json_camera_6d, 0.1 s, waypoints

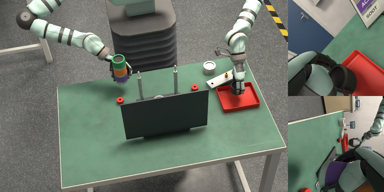R -98 -82 1940, 20 96 19, 98 -21 1, 49, tips 12 7 105, 18 69 105, 3 68 105. L 393 -40 1868, 8 66 75, -16 -73 66, 49, tips 12 -8 105, 18 -70 105, 4 -70 105. Base. Camera 1479, -8 -66 -75
{"right": {"position": [-0.098, -0.082, 1.940], "rotation": [-0.047, -0.181, 0.982, 0.978, -0.208, 0.008], "gripper": 0.049, "thumb": [0.012, 0.007, 0.105], "index": [0.018, 0.069, 0.105], "middle": [0.003, 0.068, 0.105]}, "left": {"position": [0.393, -0.040, 1.868], "rotation": [-0.984, 0.169, -0.050, -0.160, -0.732, 0.662], "gripper": 0.049, "thumb": [0.012, -0.008, 0.105], "index": [0.018, -0.070, 0.105], "middle": [0.004, -0.070, 0.105]}, "base": [0.000, 0.000, 0.000]}

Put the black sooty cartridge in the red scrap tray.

{"right": {"position": [-0.098, -0.083, 1.939], "rotation": [-0.047, -0.181, 0.982, 0.978, -0.208, 0.009], "gripper": 0.034, "thumb": [0.012, 0.030, 0.102], "index": [0.017, 0.053, 0.103], "middle": [0.004, 0.060, 0.103]}, "left": {"position": [0.402, -0.038, 1.865], "rotation": [-0.984, 0.172, -0.048, -0.160, -0.730, 0.665], "gripper": 0.034, "thumb": [0.014, -0.029, 0.101], "index": [0.017, -0.055, 0.103], "middle": [0.003, -0.061, 0.103]}, "base": [0.001, 0.000, -0.001]}
